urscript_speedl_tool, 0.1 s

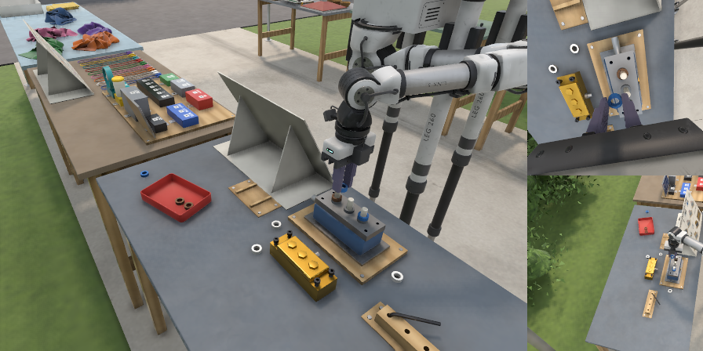R 180 471 632, 0 100 0, 81 0 58, 24. Base. Camera 639, 0 58 82, 100 0 0

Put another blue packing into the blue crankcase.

speedl(in_tool([-0.030, 0.054, 0.053, 0.00, 0.00, 0.00]), a=5)
rq_move(213)
set_base([0.000, 0.000, 0.00])
